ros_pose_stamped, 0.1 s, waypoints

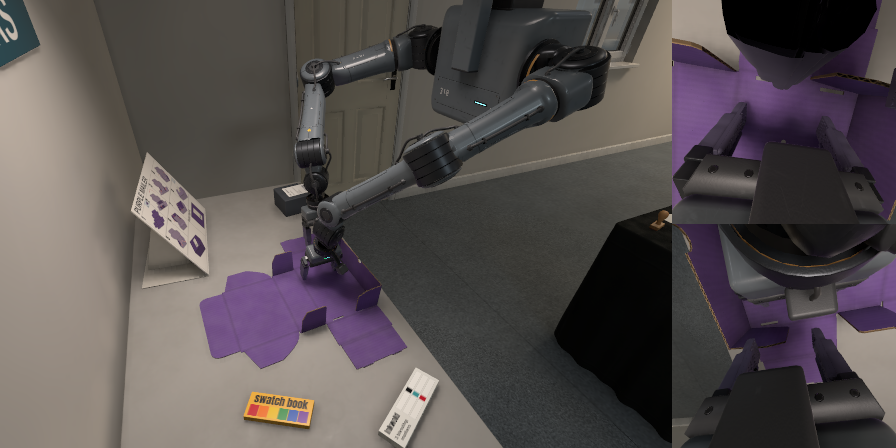R 451 -128 88, -1 8 -100, 100 -1 -1, 70. L 480 -73 19, -1 -34 -94, -100 2 0, 94. Base. Camera 833 718 760, -38 -74 -55, -89 45 2
right_pose: {position: {x: 0.4509, y: -0.1281, z: 0.0880}, orientation: {x: -0.710, y: -0.703, z: -0.027, w: 0.032}}
right_gripper: {position: 0.0703}
left_pose: {position: {x: 0.4803, y: -0.0734, z: 0.0187}, orientation: {x: 0.690, y: -0.703, z: 0.120, w: 0.123}}
left_gripper: {position: 0.0938}
base: {forward: 0.0000, left: 0.0000, turn_left: 0.000}

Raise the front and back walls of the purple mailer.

right_pose: {position: {x: 0.4544, y: -0.1286, z: 0.0844}, orientation: {x: -0.711, y: -0.702, z: -0.029, w: 0.030}}
right_gripper: {position: 0.0700}
left_pose: {position: {x: 0.4775, y: -0.0729, z: 0.0197}, orientation: {x: 0.690, y: -0.703, z: 0.121, w: 0.124}}
left_gripper: {position: 0.0598}
base: {forward: 0.0003, left: 0.0001, turn_left: 0.000}
